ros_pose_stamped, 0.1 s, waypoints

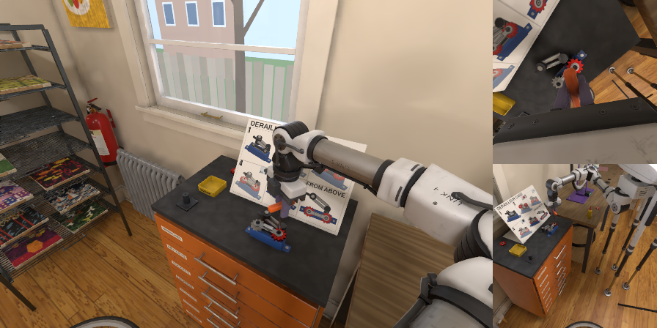R 694 -172 146, 1 0 -100, -96 -29 -1, 15. Base. Head -8 33. Camera 258 -12 594, 83 -12 -55, -14 -99 0
pose: {position: {x: 0.6944, y: -0.1724, z: 0.1458}, orientation: {x: -0.804, y: 0.595, z: -0.003, w: 0.002}}
gripper: {position: 0.0151}
base: {forward: 0.0000, left: 0.0000, turn_left: 0.000}
head: {pan: -0.138, tilt: 0.577}

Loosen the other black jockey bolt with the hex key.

pose: {position: {x: 0.6955, y: -0.1725, z: 0.1448}, orientation: {x: -0.950, y: 0.312, z: -0.002, w: 0.003}}
gripper: {position: 0.0002}
base: {forward: 0.0000, left: 0.0001, turn_left: 0.000}
head: {pan: -0.130, tilt: 0.585}
